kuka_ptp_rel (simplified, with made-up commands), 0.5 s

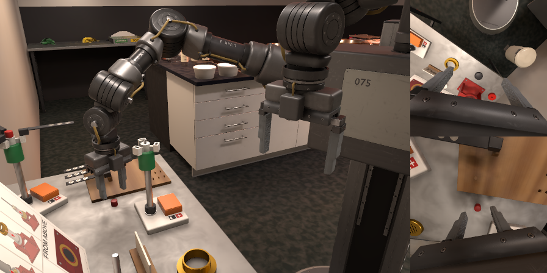R joints -58 132 24 83 -52 26 31, 523 -548 50, -1 0 -100, -100 0 1, 53. L joints 139 -12 -115 86 -55 50 -167, 452 -71 280, 0 0 -100, 0 100 0, 110. Torso joints 607. Base. Camera 927 132 522, -70 -60 -39, -65 76 0

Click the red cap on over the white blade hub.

R: PTP_REL {A1 -3.11, A2 0.32, A3 0.42, A4 -1.42, A5 2.03, A6 -0.54, A7 0.28}
R: GRIP(31.5)
L: PTP_REL {A1 -0.07, A2 -0.23, A3 -0.19, A4 -0.40, A5 0.01, A6 0.20, A7 -0.20}
